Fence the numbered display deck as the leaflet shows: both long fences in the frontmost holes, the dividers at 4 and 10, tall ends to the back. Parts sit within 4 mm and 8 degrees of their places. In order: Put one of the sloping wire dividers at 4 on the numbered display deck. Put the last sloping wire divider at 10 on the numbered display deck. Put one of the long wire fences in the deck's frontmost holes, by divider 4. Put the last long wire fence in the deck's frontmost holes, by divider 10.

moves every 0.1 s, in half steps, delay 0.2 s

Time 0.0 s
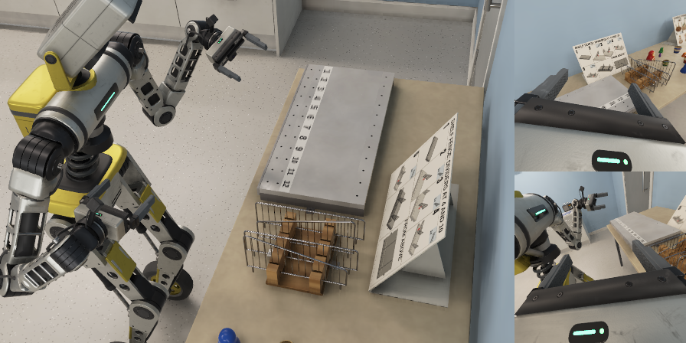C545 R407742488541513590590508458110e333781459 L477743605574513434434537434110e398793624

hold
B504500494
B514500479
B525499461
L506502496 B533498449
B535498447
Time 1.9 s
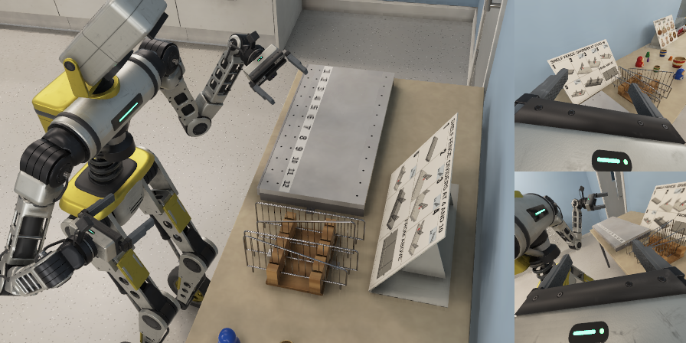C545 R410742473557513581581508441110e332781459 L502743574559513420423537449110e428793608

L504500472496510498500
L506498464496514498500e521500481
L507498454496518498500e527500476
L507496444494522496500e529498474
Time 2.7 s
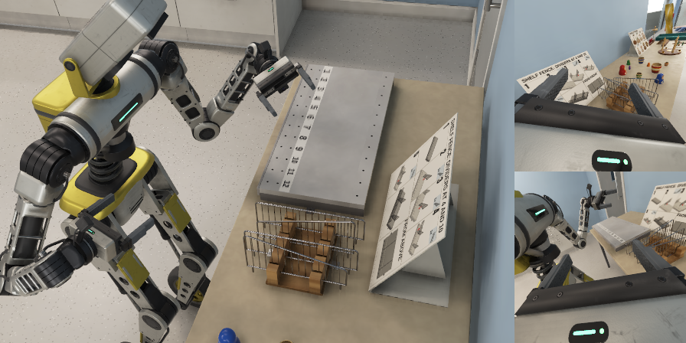C545 R410742473557513581581508441110e332781459 L504741551533504406412538471110e437793600

L486486397495538490500e544486460
L478484391497540490500
L468482386499542488500
L457480382499542484500
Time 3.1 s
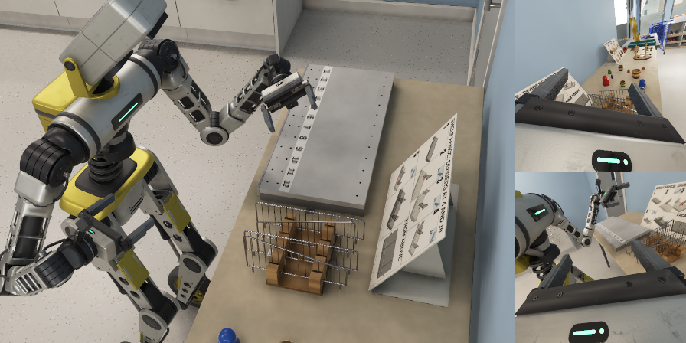C545 R410742473557513581581509441110e332781459 L501738531508501400410543493110e447790591

L447482379501544482500
L435486379505546482500e547464451
L427492384507546480500e545460453
L420500388509544477500e543456452
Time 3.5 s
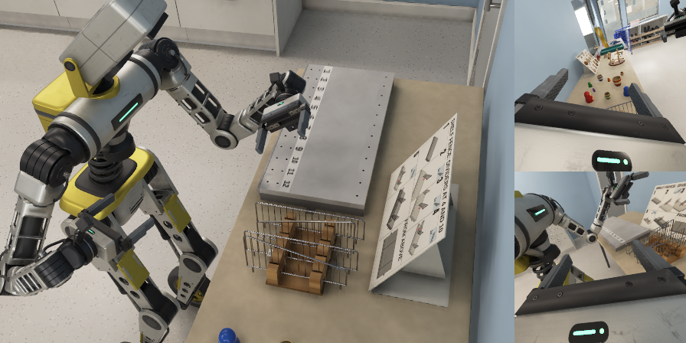C545 R410742473557513581581509441110e332781459 L490734505474503403419554524110e457783580

L414508395513544475500e541452452
L415520405514542471500e539446454
L415530417516540469500e538444456
L420540428520538469500e534440456
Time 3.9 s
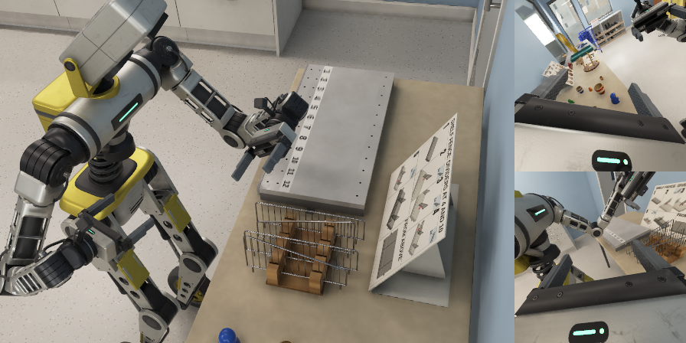C545 R410742473557513581581508441110e332781459 L472736481446519418444564552110e466772569

L431552440522534469500e530438458
L443562451522532467500e526436462
L458568462524528465500e522436465
L476572473524524465500e520434467
